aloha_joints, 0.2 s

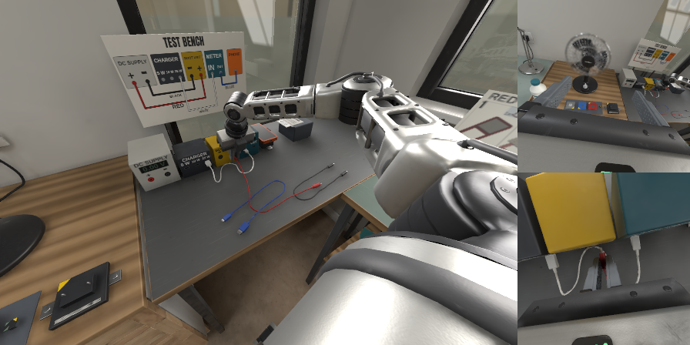R joints 93 51 -103 86 80 -67 46, 563 -305 53, 31 -4 -95, -13 -99 0, 10. L joints 121 122 -42 129 -53 82 10, 209 368 437, 92 -26 -29, -27 -96 2, 110. Torso joints 421. Base. Head -39 41. Camera 106 -53 422, 59 -47 -66, -63 -78 0
[2.108, 2.121, -0.726, 2.257, -0.919, 1.425, 0.182, 1.00, 1.624, 0.885, -1.793, 1.496, 1.388, -1.165, 0.799, 0.09, 0.421, 0.000, 0.000, 0.000, -0.675, 0.719]

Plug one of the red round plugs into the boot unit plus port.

[2.108, 2.121, -0.727, 2.256, -0.919, 1.425, 0.181, 1.00, 1.620, 0.878, -1.789, 1.474, 1.391, -1.159, 0.784, 0.00, 0.421, 0.000, 0.000, 0.000, -0.673, 0.718]
